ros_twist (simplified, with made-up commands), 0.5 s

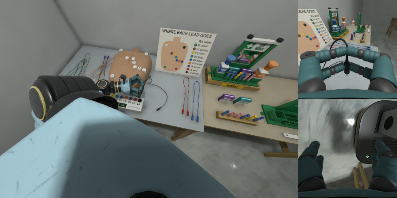R -52 -290 510, -5 0 -100, -5 100 0, 112, tips 19 -66 131, 19 66 131, -19 66 131, -19 -66 131. L 345 272 968, 74 -66 -9, -67 -75 -1, 0, tips 19 4 108, 19 -7 108, -19 -11 107, -19 10 107. Base. Head 40 62. Camera 98 42 1439, 36 30 -88, 64 -77 0

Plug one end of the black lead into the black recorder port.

right_twist: {linear: {x: 0.000, y: -0.001, z: 0.000}, angular: {x: 0.00, y: 0.00, z: 0.00}}
right_gripper: {position: 0.112}
right_thumb: {thumb_x: 0.000, thumb_y: 0.000, thumb_z: 0.000}
right_index: {index_x: 0.000, index_y: 0.000, index_z: 0.000}
right_middle: {middle_x: 0.000, middle_y: 0.000, middle_z: 0.000}
right_ring: {ring_x: 0.000, ring_y: 0.000, ring_z: 0.000}
left_twist: {linear: {x: -0.036, y: 0.015, z: -0.110}, angular: {x: 0.00, y: -0.01, z: 0.15}}
left_gripper: {position: 0.001}
left_thumb: {thumb_x: 0.000, thumb_y: 0.000, thumb_z: 0.000}
left_index: {index_x: 0.000, index_y: 0.000, index_z: 0.000}
left_middle: {middle_x: 0.000, middle_y: 0.000, middle_z: 0.000}
left_ring: {ring_x: 0.000, ring_y: 0.000, ring_z: 0.000}
cmd_vel: {linear: {x: 0.000, y: 0.000}, angular: {z: 0.000}}
head: {pan: 0.00, tilt: 0.00}
